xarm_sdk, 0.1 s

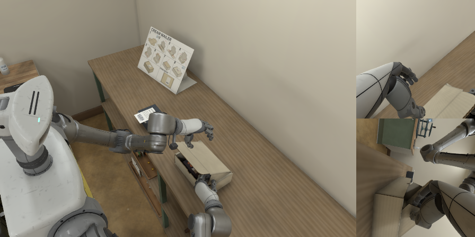R 571 -97 109, 83 40 -39, -34 92 21, 1, tips 17 41 132, 25 58 134, 6 59 134, -11 61 133. L 589 9 244, 30 -4 -95, -93 19 -30, 66, tips 12 -10 134, 25 -92 135, 7 -92 135, -11 -93 131. Base. Camera 130 -509 1056, 40 59 -70, 83 -56 -1
right.set_servo_cartesian([571.5, -97.3, 108.6, 152.0, 64.1, 175.0])
right.set_gripper_position(9)
right.move_thumb(17.2, 41.0, 131.9)
right.move_index(24.8, 57.6, 134.2)
right.move_middle(6.2, 59.0, 134.3)
right.move_ring(-10.9, 61.0, 133.2)
left.set_servo_cartesian([589.0, 8.7, 244.0, -162.3, 1.0, -100.9])
left.set_gripper_position(544)
left.move_thumb(11.9, -9.7, 134.1)
left.move_index(25.0, -92.0, 135.4)
left.move_middle(6.7, -92.5, 135.1)
left.move_ring(-11.4, -92.7, 131.5)
base.move(0.0, 0.0, 0.0)

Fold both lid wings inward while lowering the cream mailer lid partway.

right.set_servo_cartesian([572.3, -96.7, 108.2, 152.0, 64.0, 175.2])
right.set_gripper_position(17)
right.move_thumb(17.3, 40.5, 131.9)
right.move_index(24.7, 59.1, 134.2)
right.move_middle(5.7, 60.4, 134.3)
right.move_ring(-10.9, 62.4, 133.2)
left.set_servo_cartesian([589.0, -19.6, 242.5, -164.3, 0.3, -91.7])
left.set_gripper_position(542)
left.move_thumb(12.1, -10.3, 134.1)
left.move_index(25.0, -91.3, 135.4)
left.move_middle(6.7, -91.8, 135.0)
left.move_ring(-11.4, -93.1, 131.3)
base.move(-0.2, -0.2, 0.0)
